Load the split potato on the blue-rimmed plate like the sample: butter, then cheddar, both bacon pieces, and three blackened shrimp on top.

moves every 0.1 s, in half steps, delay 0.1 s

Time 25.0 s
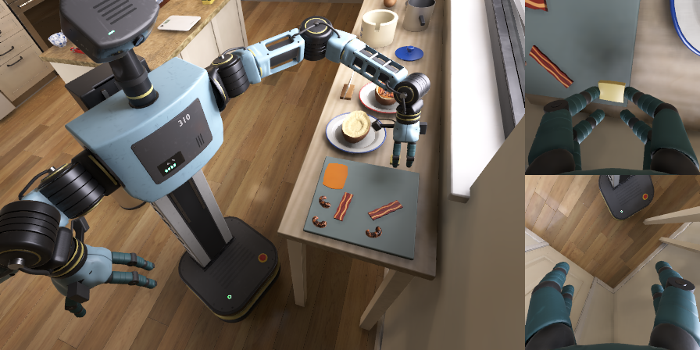C551 R412628293500600500594500535112t519434631i519566631m481566631r481434631e343605283 L582674396507597477534519592029t519522631i519476631m481481631r481519631e522606458

hold
hold
L496490506500502500500
L492480512500504500500
L488470524502510499500
L483466537503516497500
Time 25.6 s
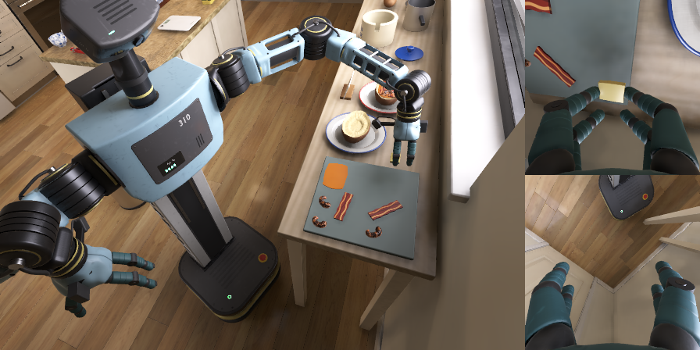C551 R412628293500600500594500535112t519434631i519566631m481566631r481434631e343605283 L582672396506597477535519592029t519522631i519476631m481481631r481519631e522606459

L476472551504524494500
L469484565506530493500
L462492581508538492500
L456498592507544491500
L453500604506548489500
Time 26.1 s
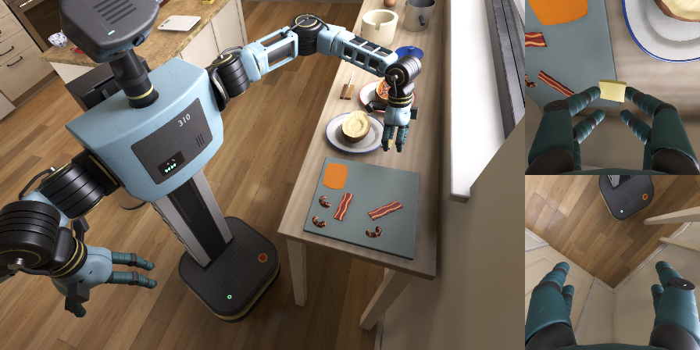C551 R412628293500600500594500535112t519434631i519566631m481566631r481434631e343605283 L576667410507598480555514583029t519522631i519476631m481481631r481519631e513609472

L449500610505552487500
L450500608505550487500
L453498600506546489500e425540553
L460498586505540491500e435536540
L465502571503534492500
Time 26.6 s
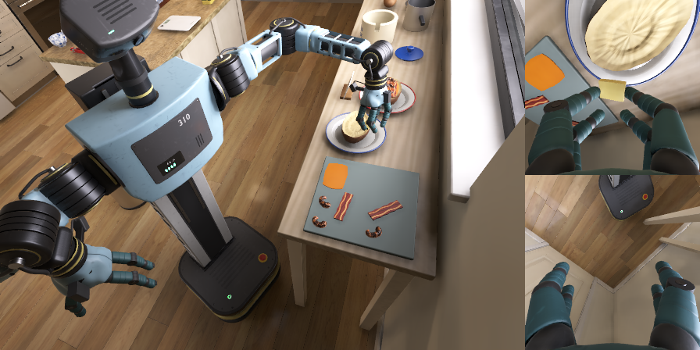C551 R412628293500600500594500535112t519434631i519566631m481566631r481434631e344605283 L566667430509598480579505560029t519522631i519476631m481481631r481519631e499615485

L472510557501528493500
L479516543502522495500
L486518528501514497500
L492518516
L494514507
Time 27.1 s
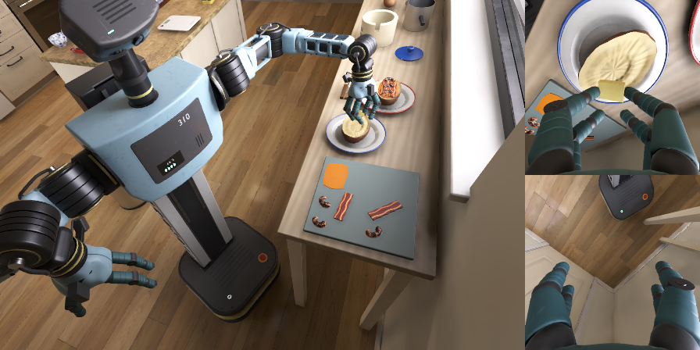C551 R412628293500600500594500535112t519434631i519566631m481566631r481434631e344605283 L561669442509597480590500543029t519522631i519476631m481481631r481519631e489620490

hold
L498502501
hold
L498498501
hold
hold
hold
L497498499
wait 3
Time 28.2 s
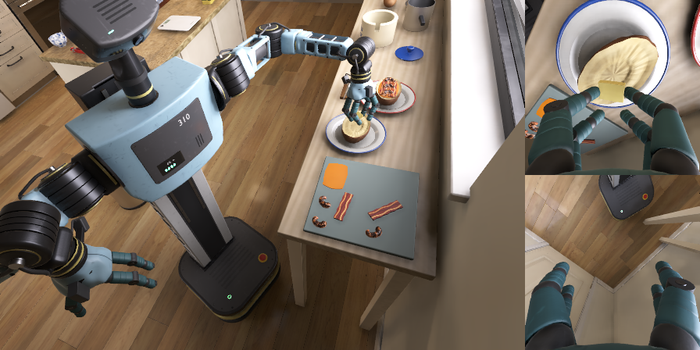C551 R412628293500600500594500535112t519434631i519566631m481566631r481434631e344605283 L560671442509598480591500542029t519522631i519476631m481481631r481519631e488620490

L498510501
L498522501
L498534501
L500538500
L500532500
L497522499
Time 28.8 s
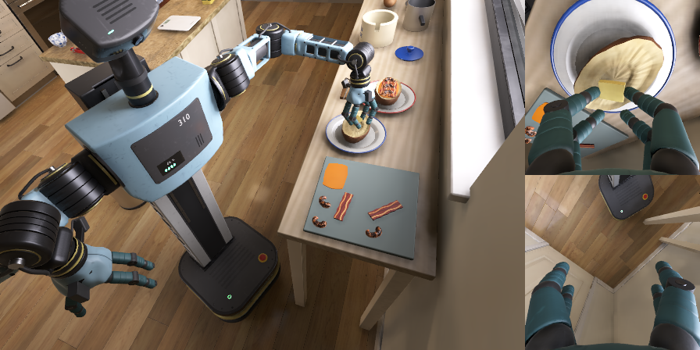C551 R412628293500600500594500535112t519434631i519566631m481566631r481434631e344605283 L561677442509598480591501542029t519522631i519476631m481481631r481519631e489619490

L497510499t500501500i500502499m500498500r500502500
Lt500504500i500498500m500494500r500506500
L498500501t500506500i500496500m500492500r500508500
Li500496500m500493500r500507500
hold
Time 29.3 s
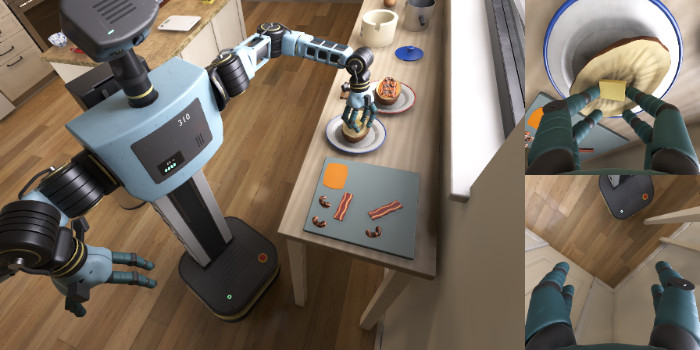C551 R412628293500600500594500535112t519434631i519566631m481566631r481434631e344605283 L561679442509598480591500542036t519526631i519474631m481475631r481525631e489619490

hold
hold
hold
L498488501
L497474499500502500500t500506500i500494500m500494500r500506500
L492454492502504499500t500518500i500482500m500482500r500518500e498502501
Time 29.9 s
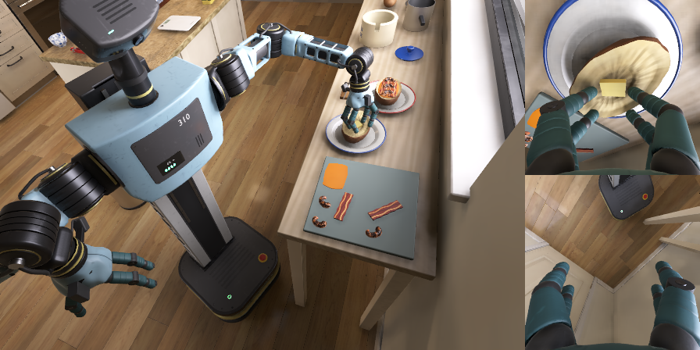C551 R412628293500600500594500535112t519434631i519566631m481566631r481434631e344605283 L561679442509598480591500542040t519528631i519472631m481472631r481528631e489619490

L487440484502510499500e502502499
L479442470504516500500e507498497
L470456454505524502500e517492493
L460474436508532503500e524488490
L451488423510540504500e534488483
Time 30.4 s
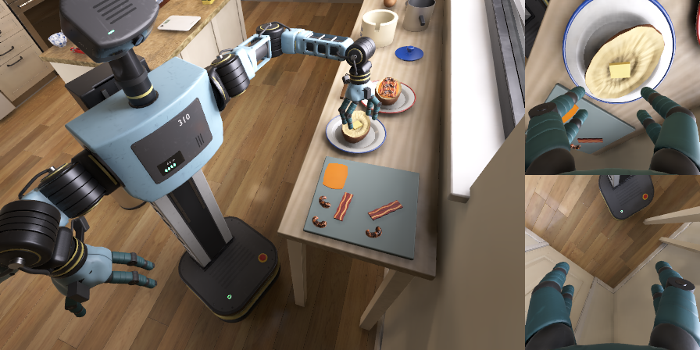C551 R412628293500600500594500535112t519434631i519566631m481566631r481434631e344605282 L558668438507598481594499534074t519545631i519455631m481455631r481545631e490619489

L441496405514548503500e545484477
L434498393516554502500
L430498390516556502500
L432500394515556500500
L437506407513550501500
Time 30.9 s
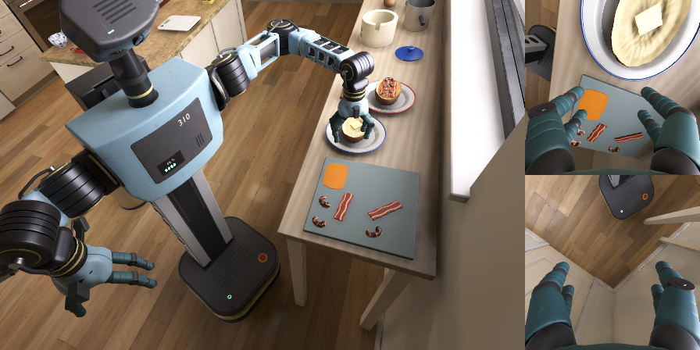C551 R412628293500600500594500535112t519434631i519566631m481566631r481434631e344605283 L546667418501600491600499500075t519546631i519454631m481455631r481545631e500614484

L445516421511542500500
L457530438508532499500
L468542455504524498500
L480540472502516499500
L487532484500510500500
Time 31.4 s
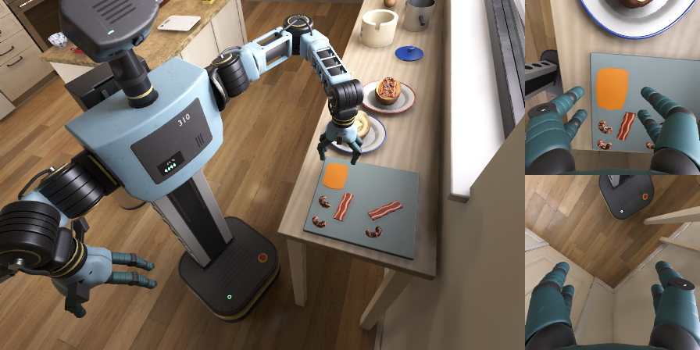C551 R412628293500600500594500535112t519434631i519566631m481566631r481434631e344605283 L535672401500600500595500470075t519546631i519454631m481454631r481545631e512610474

L493518494
L497508499500502500500
hold
hold
hold
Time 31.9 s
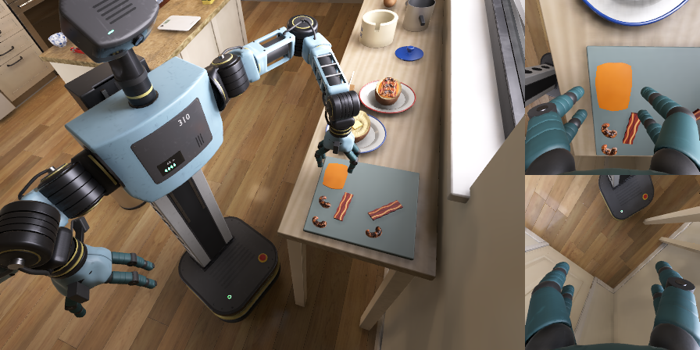C551 R412628293500600500594500535112t519434631i519566631m481566631r481434631e343605283 L534676399500600500594500466075t519546631i519454631m481454631r481545631e513609472

L497508499500496500500
L497518499500490500500
L497536497500480500500
L497550497500472500500
L497554497499474498500
L497548497499480498500
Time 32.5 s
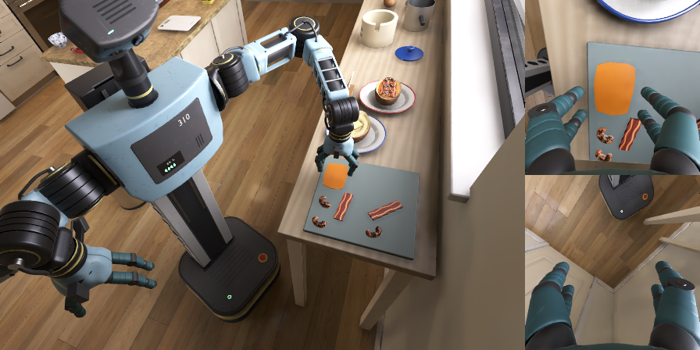C551 R412628293500600500594500535112t519434631i519566631m481566631r481434631e343605283 L534681398500600500597501475075t519546631i519454631m481454631r481545631e515610470

L497534499
L498522501
hold
L498504501
hold
